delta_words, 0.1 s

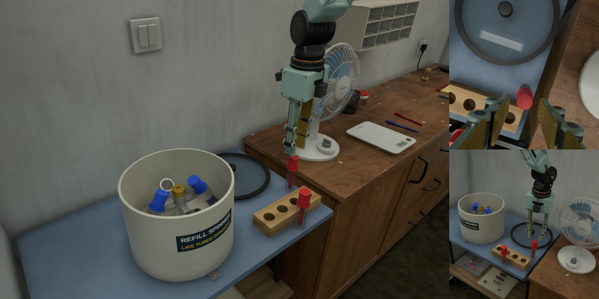R 219 480 813, 0 100 -1, 66 1 75, 49. Camera 658, 0 52 85, 100 0 0

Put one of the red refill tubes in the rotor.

R down 2 tipaway 1
